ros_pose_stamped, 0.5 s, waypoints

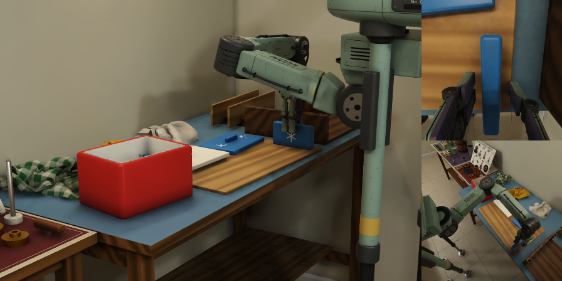R 636 -258 81, 0 0 -100, 13 -99 0, 46. Base. Camera -694 1450 596, 68 -69 -25, -71 -70 -2
pose: {position: {x: 0.6356, y: -0.2581, z: 0.0812}, orientation: {x: 0.998, y: 0.065, z: 0.001, w: 0.001}}
gripper: {position: 0.0460}
base: {forward: 0.0000, left: 0.0000, turn_left: 0.000}

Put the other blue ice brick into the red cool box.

pose: {position: {x: 0.6359, y: -0.2573, z: 0.0748}, orientation: {x: 0.998, y: 0.065, z: 0.001, w: 0.002}}
gripper: {position: 0.0190}
base: {forward: -0.0002, left: -0.0001, turn_left: 0.000}
